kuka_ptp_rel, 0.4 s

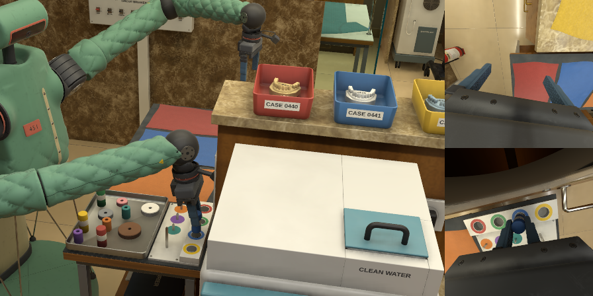R joints 104 49 -93 98 93 -86 36, 845 -261 80, 20 5 -98, 24 -97 0, 24. L joints 139 66 -123 101 110 -98 31, 699 502 183, 0 0 -100, 0 -100 0, 110. Torso joints 451. Base. Camera 1359 -1414 998, -32 81 -49, 92 39 4

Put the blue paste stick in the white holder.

R: PTP_REL {A1 -0.13, A2 0.09, A3 0.00, A4 0.12, A5 -0.10, A6 0.08, A7 0.04}
R: GRIP(21.7)
